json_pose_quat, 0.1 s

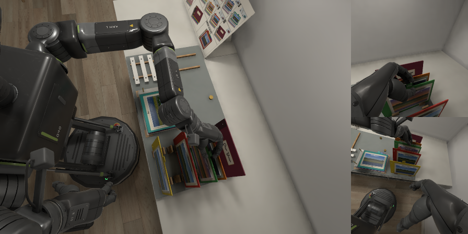R 251 -190 1104, -43 22 -88, 90 -1 -44, 96, tips 15 -12 123, 23 106 124, 6 106 125, -10 40 66, -22 39 60. L 595 -64 980, 20 -57 -80, -94 -33 0, 12, tips 15 -33 124, 23 -61 126, 6 -60 125, -10 -40 66, -22 -39 59. Base. Camera 426 -155 1592, 6 33 -94, 99 8 9
{"right": {"position": [0.251, -0.190, 1.104], "rotation": [0.233, -0.707, -0.662, 0.082], "gripper": 0.096, "thumb": [0.015, -0.012, 0.123], "index": [0.023, 0.106, 0.124], "middle": [0.006, 0.106, 0.125], "ring": [-0.010, 0.040, 0.066], "little": [-0.022, 0.039, 0.060]}, "left": {"position": [0.595, -0.064, 0.980], "rotation": [0.182, 0.774, -0.547, 0.260], "gripper": 0.012, "thumb": [0.015, -0.033, 0.124], "index": [0.023, -0.061, 0.126], "middle": [0.006, -0.060, 0.125], "ring": [-0.010, -0.040, 0.066], "little": [-0.022, -0.039, 0.059]}, "base": [0.000, 0.000, 0.000]}

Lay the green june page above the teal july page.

{"right": {"middle": [0.005, 0.106, 0.125], "ring": [-0.010, 0.040, 0.067], "little": [-0.021, 0.038, 0.060]}, "left": {"position": [0.592, -0.062, 0.979], "rotation": [0.199, 0.778, -0.541, 0.249], "index": [0.024, -0.060, 0.125], "little": [-0.021, -0.039, 0.059]}}
